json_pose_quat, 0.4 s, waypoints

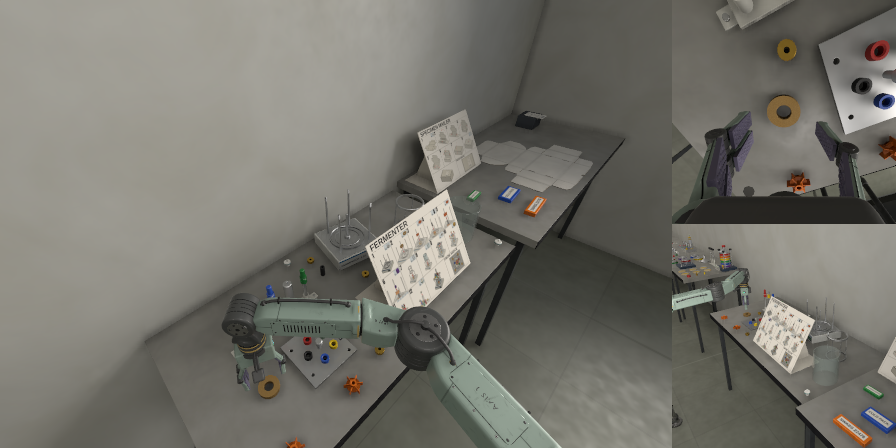R 743 394 79, 0 0 -100, 0 -100 0, 80. Base. Camera 299 314 862, 76 -23 -61, -32 -95 -4
{"arm": {"position": [0.743, 0.394, 0.079], "rotation": [0.000, 1.000, 0.000, 0.000], "gripper": 0.080}, "base": [0.000, 0.000, 0.000]}

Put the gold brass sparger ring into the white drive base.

{"arm": {"position": [0.743, 0.395, 0.025], "rotation": [-0.001, 1.000, 0.000, 0.000]}}
